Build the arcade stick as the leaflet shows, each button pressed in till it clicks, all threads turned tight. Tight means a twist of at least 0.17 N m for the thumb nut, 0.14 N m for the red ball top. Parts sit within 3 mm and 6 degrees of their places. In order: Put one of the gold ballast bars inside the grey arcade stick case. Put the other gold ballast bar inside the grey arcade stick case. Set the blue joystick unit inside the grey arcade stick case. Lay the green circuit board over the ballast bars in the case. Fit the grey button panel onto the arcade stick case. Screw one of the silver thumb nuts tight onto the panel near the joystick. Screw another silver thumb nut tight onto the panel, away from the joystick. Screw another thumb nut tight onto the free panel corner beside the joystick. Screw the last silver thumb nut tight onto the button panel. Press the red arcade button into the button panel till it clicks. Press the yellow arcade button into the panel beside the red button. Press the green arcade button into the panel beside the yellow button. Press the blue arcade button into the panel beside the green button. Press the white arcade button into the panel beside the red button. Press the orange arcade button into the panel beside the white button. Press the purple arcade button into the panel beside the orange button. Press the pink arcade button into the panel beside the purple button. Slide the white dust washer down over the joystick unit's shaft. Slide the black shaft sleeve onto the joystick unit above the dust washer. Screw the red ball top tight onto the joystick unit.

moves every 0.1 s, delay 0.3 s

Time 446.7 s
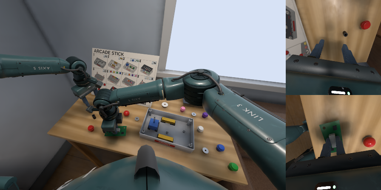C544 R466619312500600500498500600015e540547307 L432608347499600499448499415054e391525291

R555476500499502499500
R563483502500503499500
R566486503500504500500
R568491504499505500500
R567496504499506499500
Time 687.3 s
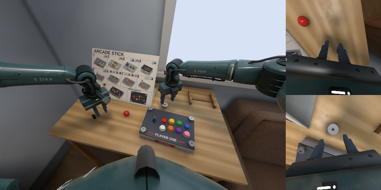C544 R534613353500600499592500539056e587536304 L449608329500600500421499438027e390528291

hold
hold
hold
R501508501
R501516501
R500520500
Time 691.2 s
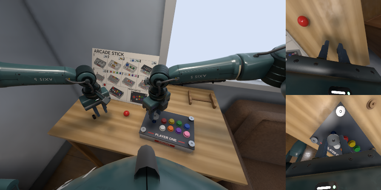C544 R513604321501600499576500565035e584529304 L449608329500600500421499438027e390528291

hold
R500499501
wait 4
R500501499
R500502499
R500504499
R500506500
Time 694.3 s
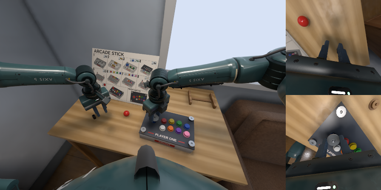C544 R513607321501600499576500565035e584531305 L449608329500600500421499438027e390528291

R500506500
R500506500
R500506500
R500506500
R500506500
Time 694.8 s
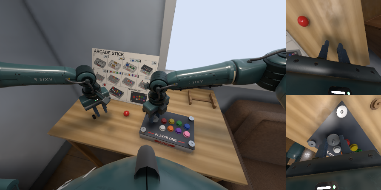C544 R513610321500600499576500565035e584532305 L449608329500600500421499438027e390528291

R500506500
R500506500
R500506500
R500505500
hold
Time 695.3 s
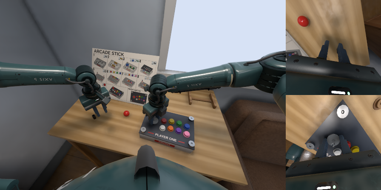C544 R513613321500600500576500565035e583534305 L449608329500600500421499438027e390528291

hold
R500501500500500500510
R500500500
hold
hold
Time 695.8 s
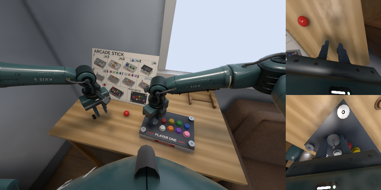C544 R513614321500600500576500565035e583535305 L449608329500600500421499438027e390528291

hold
R500492500 L494502502
R500483500e500487499 L486505504500499500509
R500474500 L474509508
R501471499 L467512512500498500500
R508474497 L467514513
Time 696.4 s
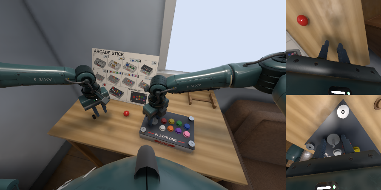C544 R513612321500600500576500565045e583534305 L447608330500600500421499438027e389528290

R518480495500501500500 L472515511
R532483491 L483514506500499501500
R544481488500501500500 L492512503
R551480486 L498507501
R553480487
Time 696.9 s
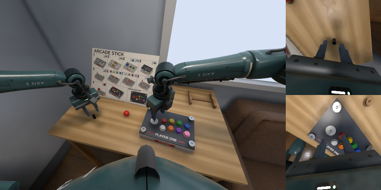C544 R517601320500600500576500565045e588526303 L434614334500600499423499437036e384532286

R554481488500501499500e546494459
R555481489e542496456
R554481488499501500500e537500454
R552482488499501500500
R545484490
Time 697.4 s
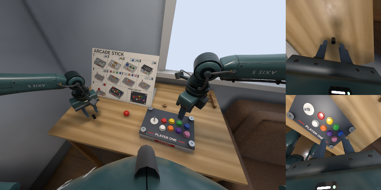C544 R545589313500600501577499564045e611523286 L431617335499600499423499436036e384533286

R538487491
R527491494
R517494496500501499500
R508497499
hold
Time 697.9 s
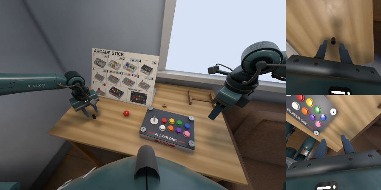C544 R568581308500600500578500563045e627525263 L431617335499600499423499436036e384533286

hold
hold
L500508500
L500516500
L500519500
L500515500500500499474
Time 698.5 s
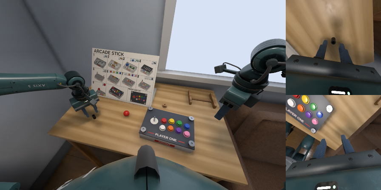C544 R571580308501600500578499562045e629526259 L431617335499600499423499436036e384533286

L500509500
L500504500
hold
hold
hold
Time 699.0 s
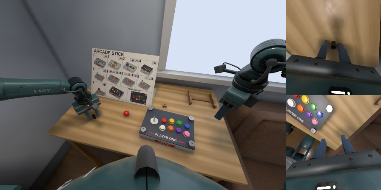C544 R571580308501600500578499562045e629526259 L431625335500600499423499436026e385536287

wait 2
L500494500e500495500
L502489499e500492499
Re500501500 L510485498
L522485496e507494507
L540483493
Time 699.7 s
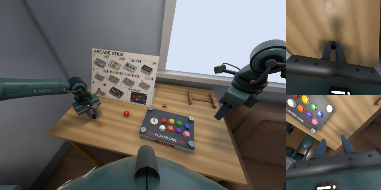C544 R571581308501600500578499562045e629527259 L431624335500600499423499436014e385537287

L553486489
L561485489
L563485490
L563487490500501500500e542492528
L565487491e547491527
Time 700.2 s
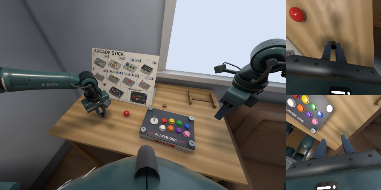C544 R571580308501600500578499562045e629526259 L450615332499600499423499436014e391532292

L564485492
L562483492
R500500499 L561480491
L559479491
L554481491
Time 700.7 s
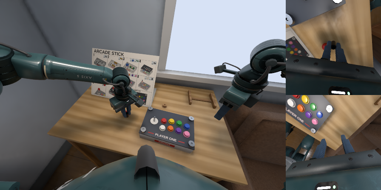C544 R571580308501600500578499562045e629526259 L482608328499600500423499436014e413528306

L545487492500499500500
L531496495
L519502497
L508504498
hold
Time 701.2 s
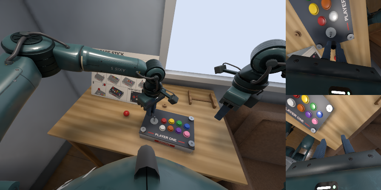C544 R571580308501600500578499562045e629526259 L510599324499600500423499436014e437526312

hold
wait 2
L499500501
L499501501
L499503501
L500505500
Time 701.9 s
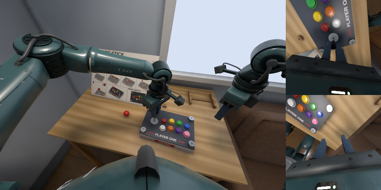C544 R571580308501600500578499562045e629526259 L513600323499600500423499436014e442527312

L500505500
L500505500
L500504500
L501505500
hold
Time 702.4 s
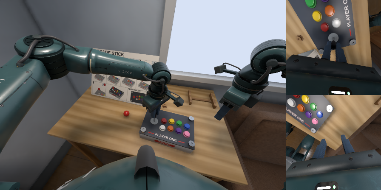C544 R571580308501600500578499562045e629526259 L513602323499600500423499436014e442528312

L500502500
L499501500
hold
hold
L499501499
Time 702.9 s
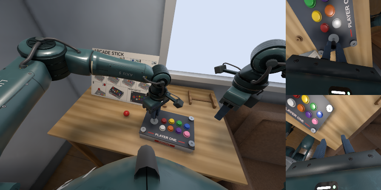C544 R571580308501600500578499562045e629526259 L513604323499600500423499436014e442529312

hold
L500501499
L501501499
L502501500
Le504498500
L501501502
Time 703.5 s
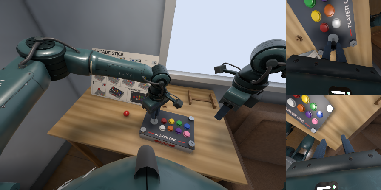C544 R571580308501600500578499562045e629526259 L513604323499600500423500436014e442529312

L499500502
hold
L499501500
L500502499
L500504499
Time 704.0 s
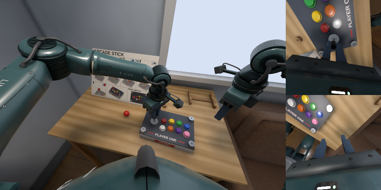C544 R571580308501600500578499562045e629526259 L513604323499600500423499436014e442528312

L500505499
L500506500
L500506500
L500506500
L500506500
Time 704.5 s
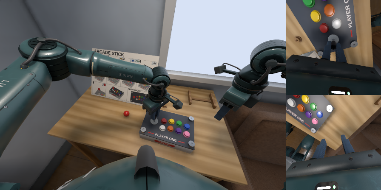C544 R571580308501600500578499562045e629526259 L513606323499600500423499436014e442529312

L500506500
L500506500
L500506501
L500506500
hold
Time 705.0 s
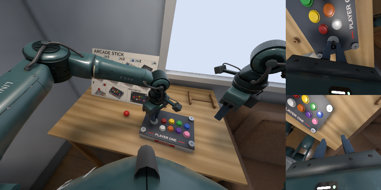C544 R571580308501600500578499562045e629526259 L513609323499600500423499436014e443531312

hold
L500501500500500500511
L500500500
hold
hold
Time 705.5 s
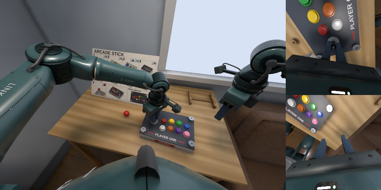C544 R571580308501600500578499562045e629526259 L513611323499600500423500436014e443532313

L500499500
hold
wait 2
L500486500
L499474501500499500500
R500500500 L494474503500492500500
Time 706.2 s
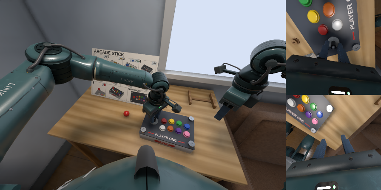C544 R571580308501600500578499562045e629526259 L513611323499600500423500436025e443532313

L487482506500483500500
L474493513500474500500
L462501520500466500531
L454510523500460500500e466499495
L452515524500457500500e467502494
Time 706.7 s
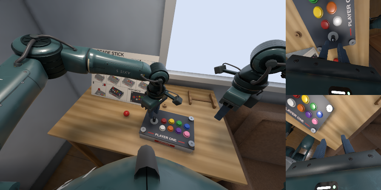C544 R571580308501600500578499562045e629526259 L510602324499600500431500427025e439527312

L453521524500459500500e468505493
L457524522500463500500
L464525518500469501500
L473524513500475501500
L484520508500483500500
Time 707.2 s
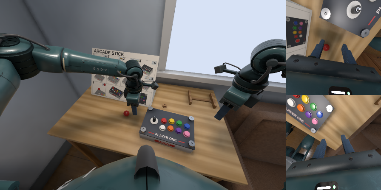C544 R571580308501600500578499562045e629526259 L491605334499600500486500401052e423527309

L493514504500489500500
L498508501
hold
L500500500
hold
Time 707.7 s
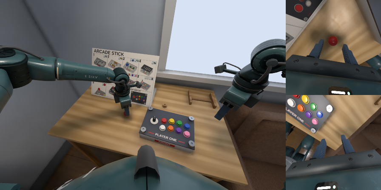C544 R571580308501600500578499562045e629526259 L476617341499600500531500405056e416532308

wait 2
L500508500
L500516500
L500519500
L500515500500500500464
L500510500
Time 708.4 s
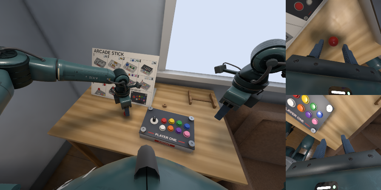C544 R571580308501600500578499562045e629526259 L476619341499600500534501406056e417533308

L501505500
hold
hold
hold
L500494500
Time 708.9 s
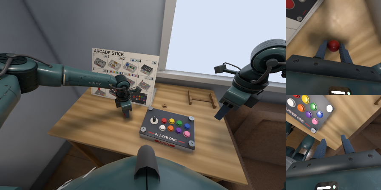C544 R571580308501600500578499562045e629526259 L476625341499600500534500406034e418537309

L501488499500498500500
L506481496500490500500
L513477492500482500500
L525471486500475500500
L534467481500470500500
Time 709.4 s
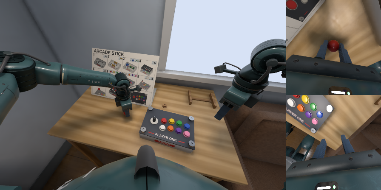C544 R571580308501600500578499562045e629526259 L476622341499600500536500407033e418535308

L541466478500465500500e526476504
L543468479500461500500
L544473479500460500500
L544479479500461500500
L539487481499466500500
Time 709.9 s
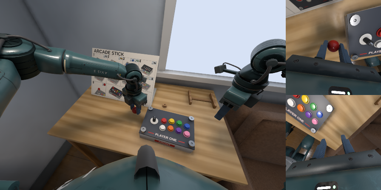C544 R571580308501600500578499562045e629526259 L492607333499600501577501436033e424526310

L531495485500472499500
L520503491500479499500
L510507496500486499500
L503506499
L500502499500498500500
